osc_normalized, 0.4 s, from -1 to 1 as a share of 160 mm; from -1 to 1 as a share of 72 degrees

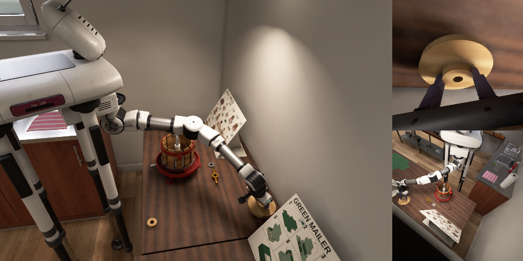R 673 -574 813, 42 -2 -91, 6 100 1, 50. Base. Camera -40 -949 1730, 52 64 -57, 79 -62 2

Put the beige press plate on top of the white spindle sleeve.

[-0.032, 0.027, 0.296, -0.032, 0.028, 0.068, 0.28, 0.000, 0.000, 0.000]
